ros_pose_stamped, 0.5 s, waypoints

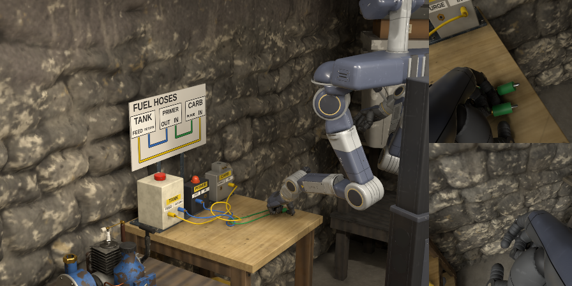R 465 -271 262, 16 59 -79, 97 -26 0, 13, tips 18 27 106, 18 67 108, 6 44 74, -10 40 66, -21 39 59. L 426 112 -2, 16 -40 -90, -94 -35 -1, 13, tips 17 -26 107, 18 -66 108, 6 -43 74, -10 -40 66, -21 -39 60. Base. Camera -1306 1458 907, 82 -49 -28, -52 -86 0
right_pose: {position: {x: 0.4646, y: -0.2712, z: 0.2616}, orientation: {x: -0.752, y: -0.574, z: -0.256, w: 0.199}}
right_gripper: {position: 0.0130}
right_thumb: {thumb_x: 0.0175, thumb_y: 0.0272, thumb_z: 0.1061}
right_index: {index_x: 0.0176, index_y: 0.0667, index_z: 0.1079}
right_middle: {middle_x: 0.0065, middle_y: 0.0437, middle_z: 0.0742}
right_ring: {ring_x: -0.0097, ring_y: 0.0404, ring_z: 0.0661}
right_little: {little_x: -0.0210, little_y: 0.0392, little_z: 0.0594}
left_pose: {position: {x: 0.4259, y: 0.1117, z: -0.0019}, orientation: {x: 0.802, y: -0.556, z: 0.181, w: 0.121}}
left_gripper: {position: 0.0135}
left_thumb: {thumb_x: 0.0173, thumb_y: -0.0265, thumb_z: 0.1066}
left_index: {index_x: 0.0175, index_y: -0.0665, index_z: 0.1075}
left_middle: {middle_x: 0.0060, middle_y: -0.0434, middle_z: 0.0742}
left_ring: {ring_x: -0.0096, ring_y: -0.0400, ring_z: 0.0658}
left_little: {little_x: -0.0212, little_y: -0.0394, little_z: 0.0595}
base: {forward: 0.0000, left: 0.0000, turn_left: 0.000}

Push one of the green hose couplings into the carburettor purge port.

right_pose: {position: {x: 0.4654, y: -0.2710, z: 0.2614}, orientation: {x: -0.752, y: -0.574, z: -0.256, w: 0.199}}
right_gripper: {position: 0.0131}
right_index: {index_x: 0.0176, index_y: 0.0666, index_z: 0.1080}
right_middle: {middle_x: 0.0065, middle_y: 0.0438, middle_z: 0.0736}
right_ring: {ring_x: -0.0097, ring_y: 0.0404, ring_z: 0.0666}
right_little: {little_x: -0.0208, little_y: 0.0392, little_z: 0.0596}
left_pose: {position: {x: 0.4228, y: 0.1140, z: -0.0035}, orientation: {x: 0.753, y: -0.623, z: 0.162, w: 0.137}}
left_gripper: {position: 0.0069}
left_thumb: {thumb_x: 0.0173, thumb_y: -0.0315, thumb_z: 0.1066}
left_index: {index_x: 0.0175, index_y: -0.0618, index_z: 0.1084}
left_middle: {middle_x: 0.0065, middle_y: -0.0431, middle_z: 0.0742}
left_ring: {ring_x: -0.0097, ring_y: -0.0400, ring_z: 0.0655}
left_little: {little_x: -0.0217, little_y: -0.0394, little_z: 0.0589}
